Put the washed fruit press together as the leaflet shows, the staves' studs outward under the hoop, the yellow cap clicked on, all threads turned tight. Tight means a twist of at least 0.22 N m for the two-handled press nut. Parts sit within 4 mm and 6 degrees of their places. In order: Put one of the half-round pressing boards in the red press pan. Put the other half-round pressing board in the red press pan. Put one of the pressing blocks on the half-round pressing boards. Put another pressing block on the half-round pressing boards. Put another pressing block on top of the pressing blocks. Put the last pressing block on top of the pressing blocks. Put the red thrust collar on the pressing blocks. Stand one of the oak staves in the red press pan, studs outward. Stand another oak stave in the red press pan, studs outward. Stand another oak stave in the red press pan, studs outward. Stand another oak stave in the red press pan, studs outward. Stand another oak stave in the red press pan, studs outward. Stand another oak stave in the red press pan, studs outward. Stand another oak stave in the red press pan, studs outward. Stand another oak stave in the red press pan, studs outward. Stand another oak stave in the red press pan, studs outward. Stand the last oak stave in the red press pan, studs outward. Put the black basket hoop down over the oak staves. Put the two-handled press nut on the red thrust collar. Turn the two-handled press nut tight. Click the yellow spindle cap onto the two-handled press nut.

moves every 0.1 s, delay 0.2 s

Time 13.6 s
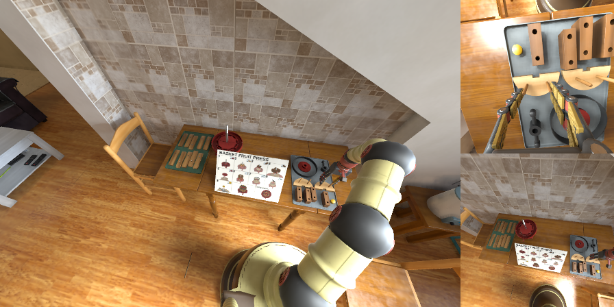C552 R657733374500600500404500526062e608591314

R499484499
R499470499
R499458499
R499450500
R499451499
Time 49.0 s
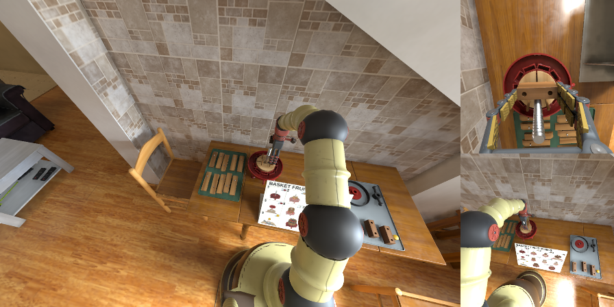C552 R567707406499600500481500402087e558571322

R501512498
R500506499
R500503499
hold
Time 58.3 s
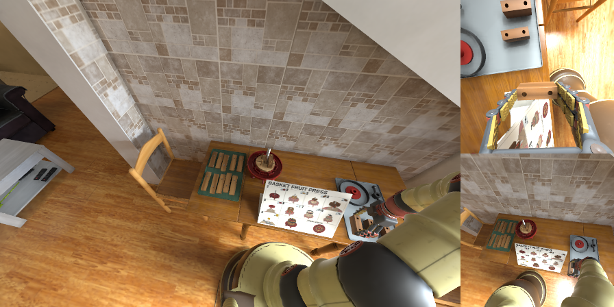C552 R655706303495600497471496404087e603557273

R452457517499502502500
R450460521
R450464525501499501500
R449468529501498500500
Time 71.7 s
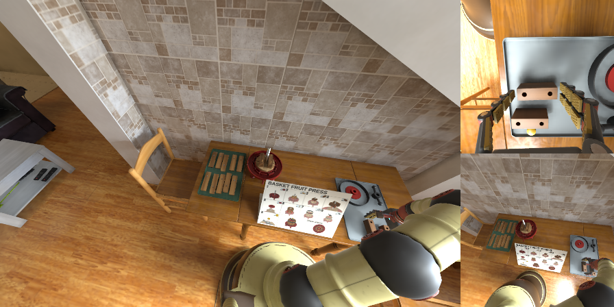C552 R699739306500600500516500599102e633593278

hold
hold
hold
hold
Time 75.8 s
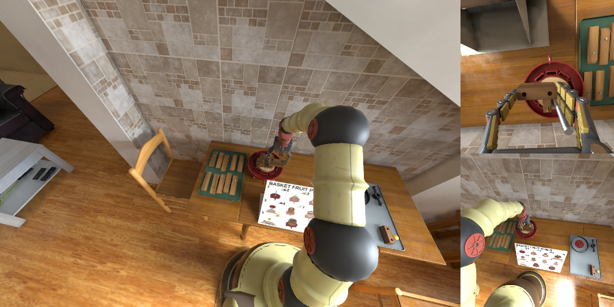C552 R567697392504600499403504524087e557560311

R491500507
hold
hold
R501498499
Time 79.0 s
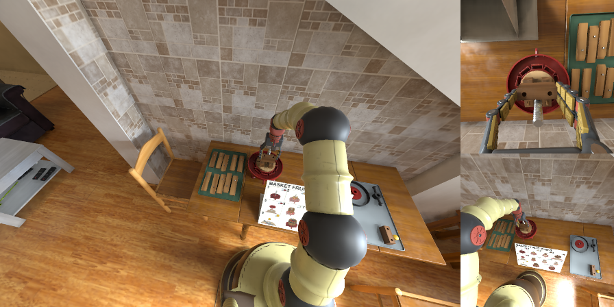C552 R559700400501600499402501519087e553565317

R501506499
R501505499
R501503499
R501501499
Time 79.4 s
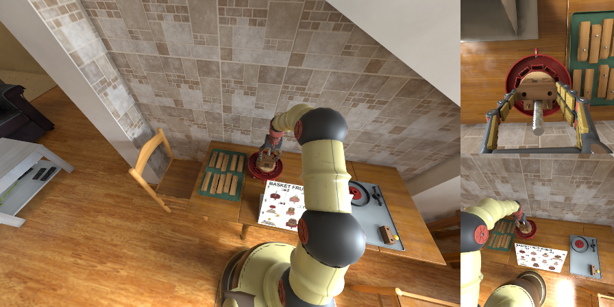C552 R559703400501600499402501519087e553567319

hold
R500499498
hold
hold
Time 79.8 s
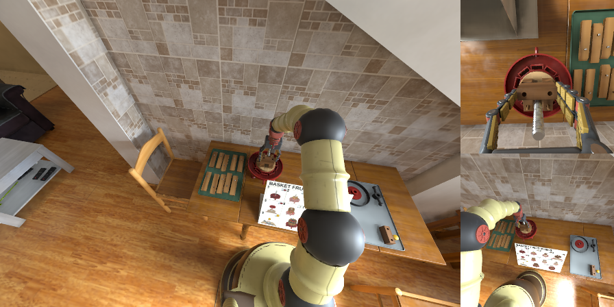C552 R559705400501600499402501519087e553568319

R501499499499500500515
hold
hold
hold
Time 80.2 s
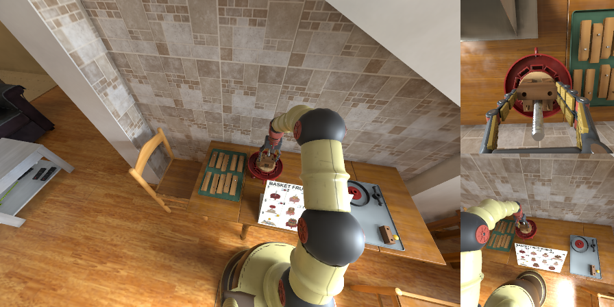C552 R559705400501600499402501519087e553568319

hold
hold
hold
hold
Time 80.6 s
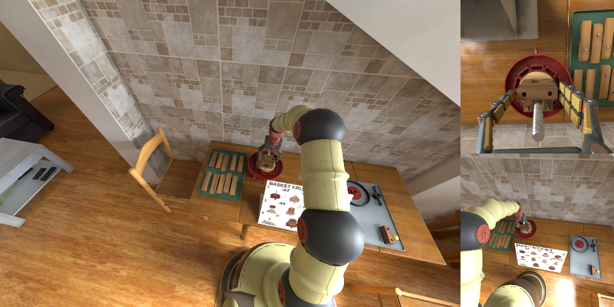C552 R559705400501600499402501519102e553568320

R501492498
R502485498
R506480495501499499500
R512481491
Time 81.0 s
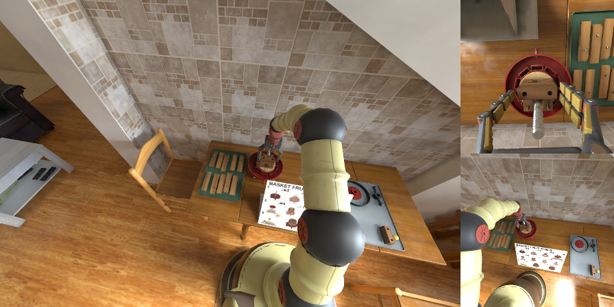C552 R559703400501600499402501519102e553568319

R523486484501500498500
R534492478501501497500
R546497471501502496500
R555499467500504496500
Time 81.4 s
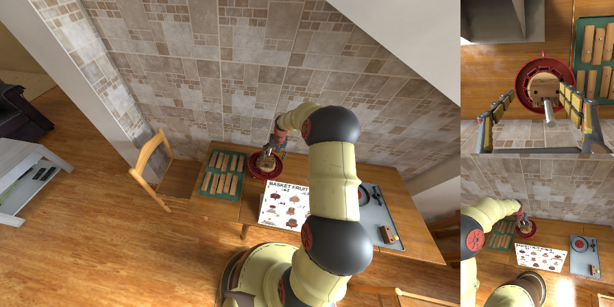C552 R567697395503600500402503518102e555562314

R559502466500507496500
R560505467500509497500
R559507467500510497500
R560508468499512497500
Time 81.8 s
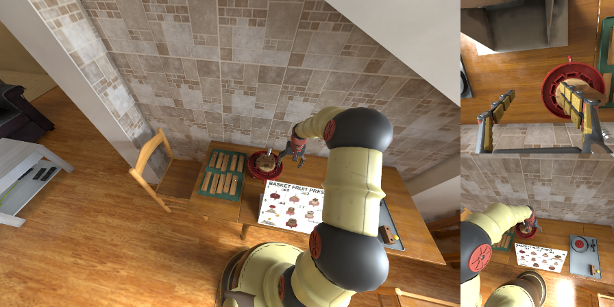C552 R590698382508600501404508526102e563558307

R559510467499514498500
R559511467500515499500
R558512466500516499500
R557512466499517499500
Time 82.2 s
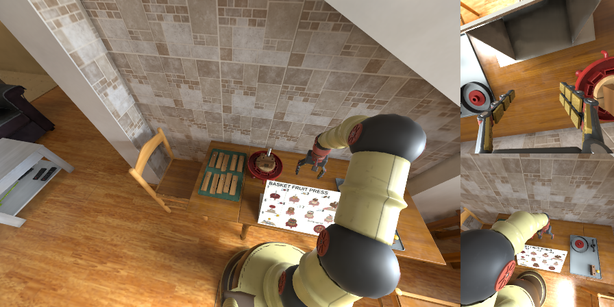C552 R615702368510599499410509543102e575558302

R556512466499518499500
R556512465500519499500
R555513464500519499500
R555513463500519500500
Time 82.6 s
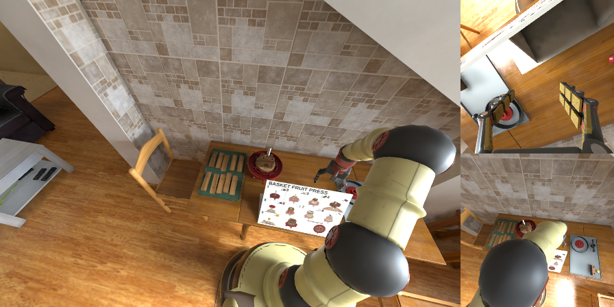C552 R640708354509600496424509565102e589562299

R554513463500520500500
R554514462501520500500
R553514461501521500500
R552513460501521500500
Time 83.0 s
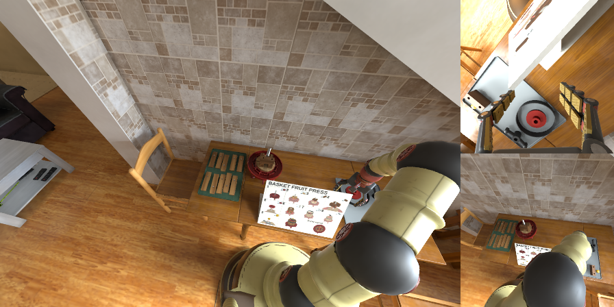C552 R664715338506600494446508584102e604569294

R551514460501521500500
R551514460502522500500
R552514459502522500500
R551515459502521500500
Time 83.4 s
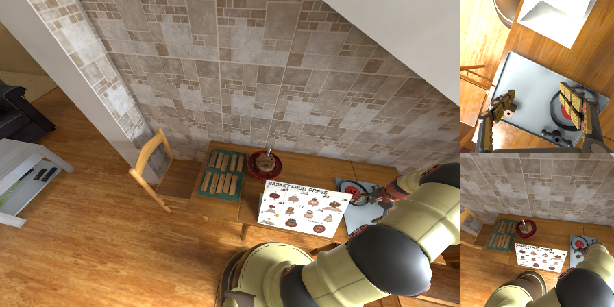C552 R687721321502600495475505597102e619577286

R549515461502521500500
R545513464502520499500
R534510473502515499500
R520506483501509499500
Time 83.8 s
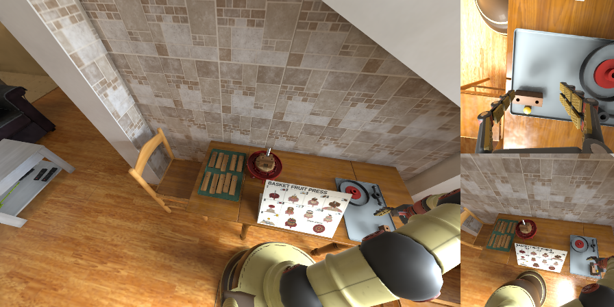C552 R708728304499600498507502600102e633589277

R509501493501504499500
hold
hold
hold
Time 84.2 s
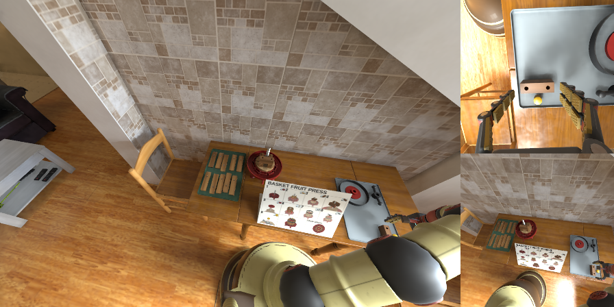C552 R716731298499600501519500598102e639596272

hold
hold
R498498500
hold
R498498500
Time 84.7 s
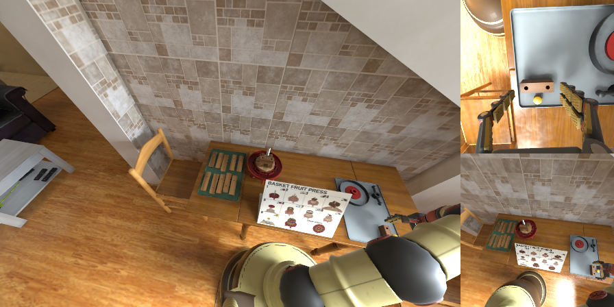C552 R717731298500600500519500598102e639596272

hold
hold
R499502499
R499506498
R498512498
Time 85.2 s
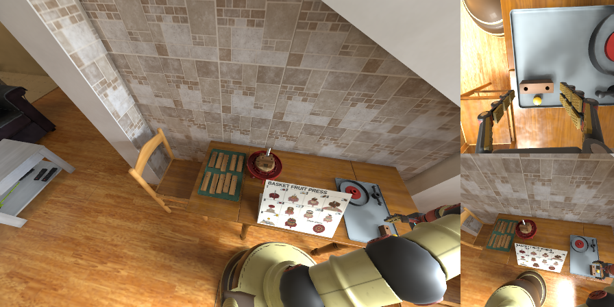C552 R716731298500600500519500598102e639596272

R498515498
R498514499
R499509499
R499503500500500499500
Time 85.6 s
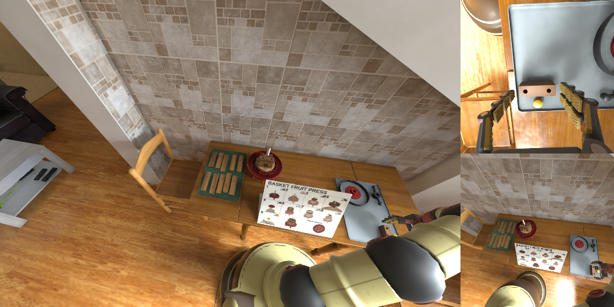C552 R716737298499600500519500598102e640599272

hold
hold
R499498499500500500478
hold
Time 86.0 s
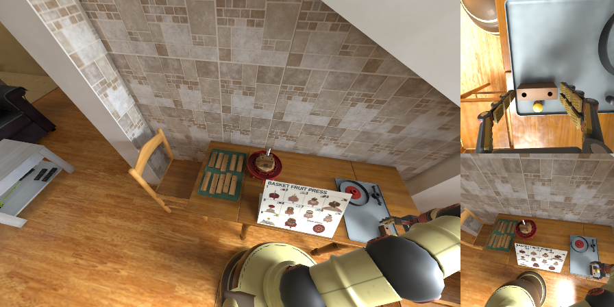C552 R716740298500600500519500598102e640601273

hold
hold
R499497499
hold
hold
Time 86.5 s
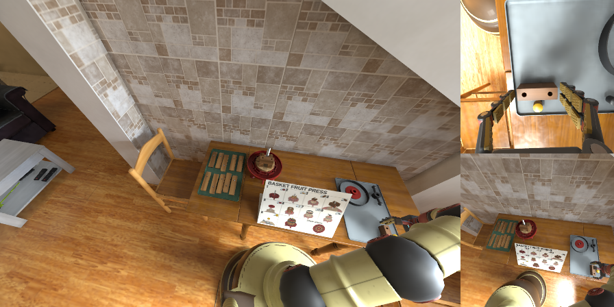C552 R716740298500600500519500598102e640601273

hold
hold
hold
hold
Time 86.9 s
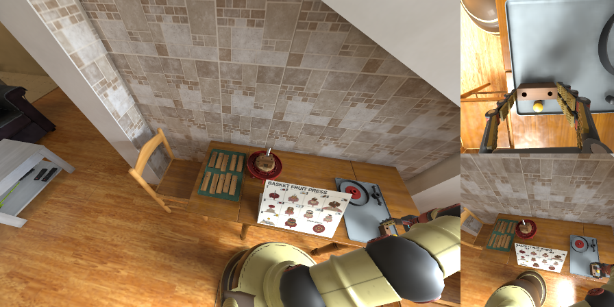C552 R716740298500600500519500598088e640601273

hold
R499499499500500500490
hold
hold
hold
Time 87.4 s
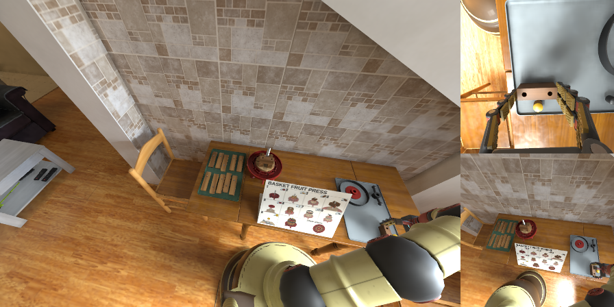C552 R716739298500600500519500598087e641601273

hold
hold
R499492499
R499485500
R498474501
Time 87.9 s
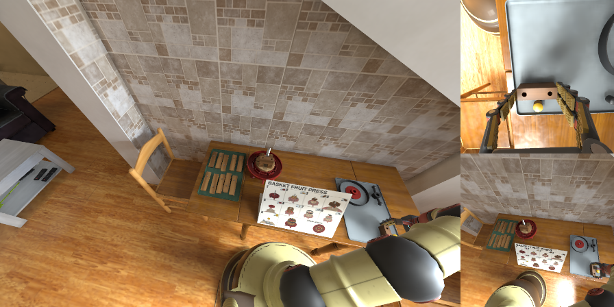C552 R716739298500600500519500598087e641601273

R494468504500499500500
R487471510500497500500
R479478517500494501500
R468483526499491501500
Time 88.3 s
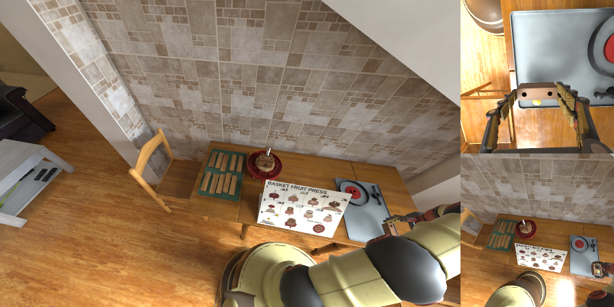C552 R715729300501600500518500598087e637594272

R459482534499489501500
R452483539500489502500
R450483542501488502500
R449485542501488502500
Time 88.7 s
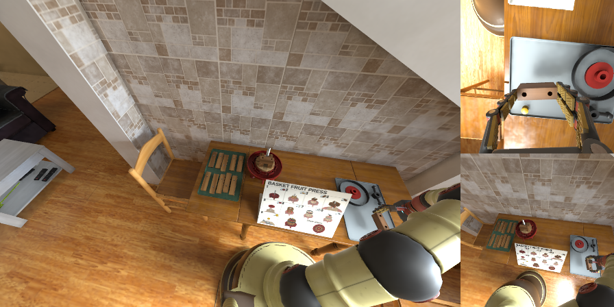C552 R700722312500600499504501600087e629585278

R449485543501488501500
R449486544501488501500
R449487544501489501500
R449487544501489501500
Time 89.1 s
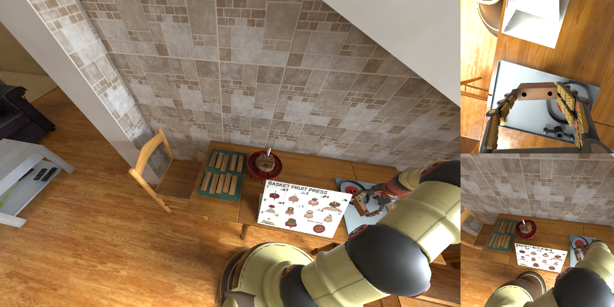C552 R678716331499600499486500599087e617575287

R450487545502488501500
R450487545502487501500
R451486546502488501500
R451486546501488501500
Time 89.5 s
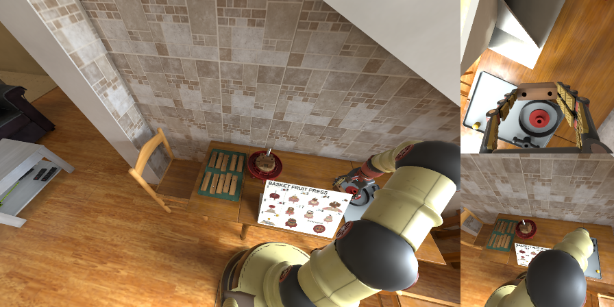C552 R657711351499600500468499595087e605570295

R452486546501487501500
R452485547502487501500
R451485546502487501500
R450485546502487501500
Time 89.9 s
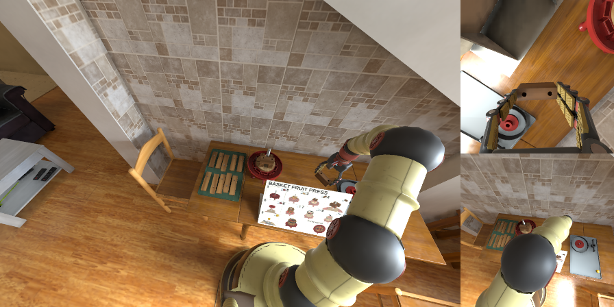C552 R636706371498600501451498587087e593568303

R450486545501486501500
R450486544501485500500
R448487543501484500500
R446488540501483500500
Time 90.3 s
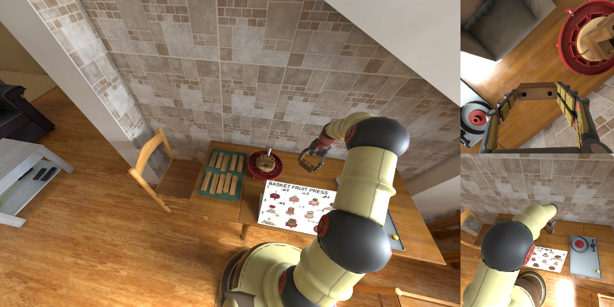C552 R615700390498600501434497575087e582568311

R444490537501482500500
R441492532501481500500
R440495527501479499500
R440500519500478499500
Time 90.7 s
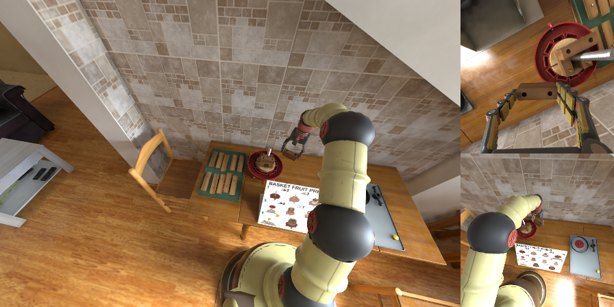C552 R591696407498600501416498555087e571570319

R444502513500479499500
R458502507500484499500
R474502502500489500500
R489500499
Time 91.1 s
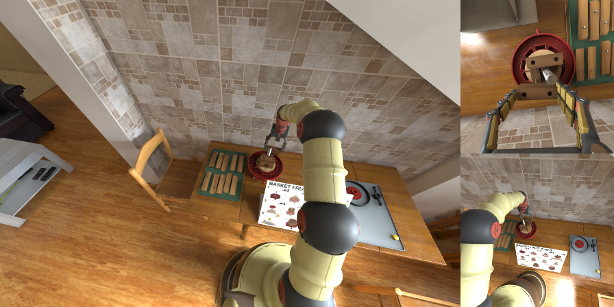C552 R567697415501600500403501526087e558573324

hold
R501498499500500500500
hold
hold
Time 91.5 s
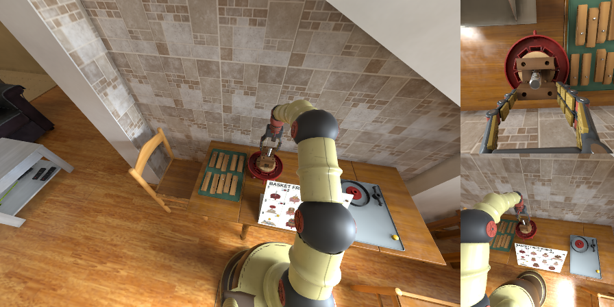C552 R562698416501600500402501520087e554573325

hold
hold
R503498498
R503498497
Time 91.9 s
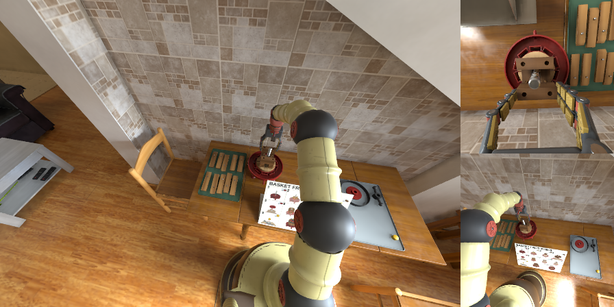C552 R561698416501600500402501519087e554573325

hold
hold
R501498499
hold
hold
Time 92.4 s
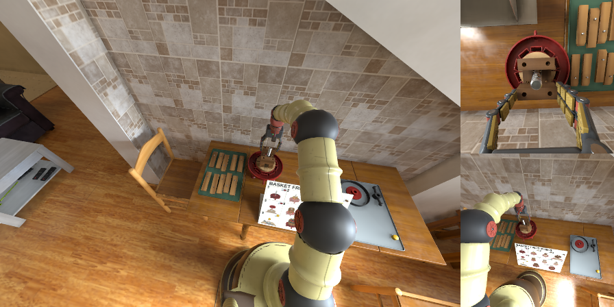C552 R562698415501600500402501519087e554573325

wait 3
R500499497
R500500495
R500500494
R500500495
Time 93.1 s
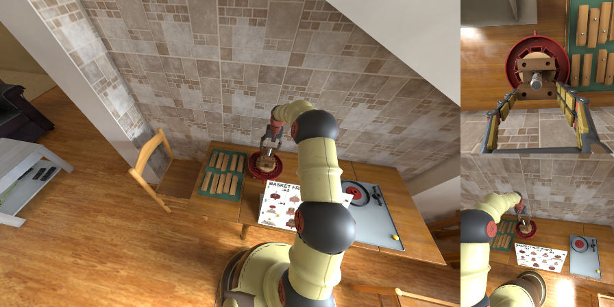C552 R562698415501600500402501519087e554573325

R500501497
R501501498
R501503499
R501505499
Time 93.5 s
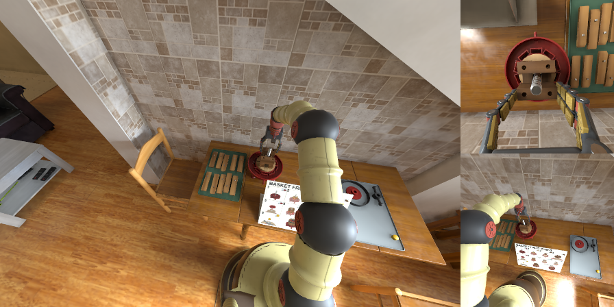C552 R562699414501600500402501519087e554573324

R501506498
R501506499
R501506499
R501505499
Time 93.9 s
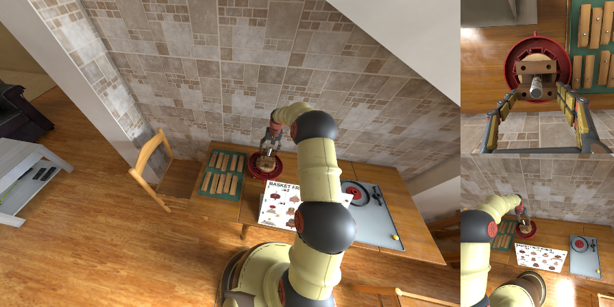C552 R562702414501600500402501519087e554574325

R501503499
hold
R501499498
hold
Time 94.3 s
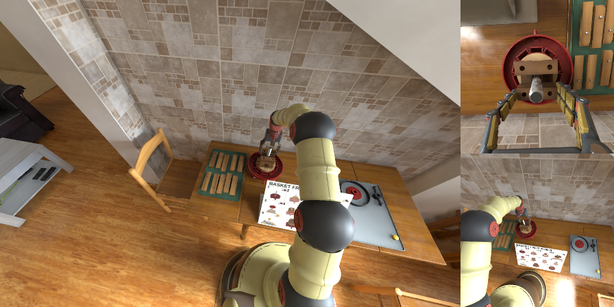C552 R562705414501600500402501519087e554576326

hold
R500499499500500500515
hold
hold
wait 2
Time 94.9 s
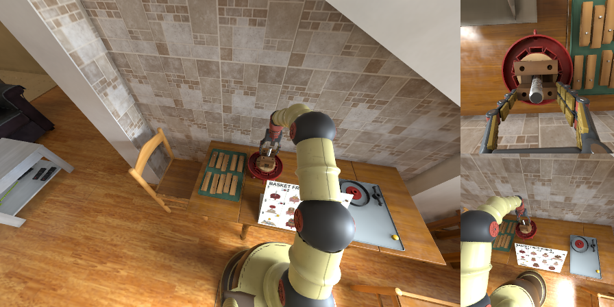C552 R562705414501600500402501519087e554576326

hold
hold
hold
hold
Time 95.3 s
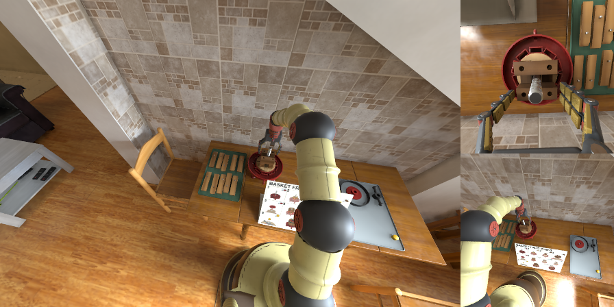C552 R562705414501600500402501519102e554576326

hold
R502492499
R503486499
R506482499500503502500
R512483498500506504460
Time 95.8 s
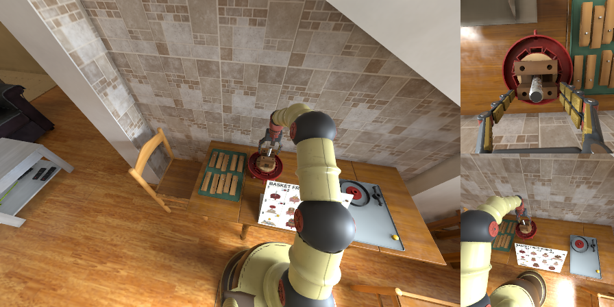C552 R562703414501600500402501519102e555575326

R525489499500511506460
R538496497500515509460
R551502494501516510500
R560505490502514509460
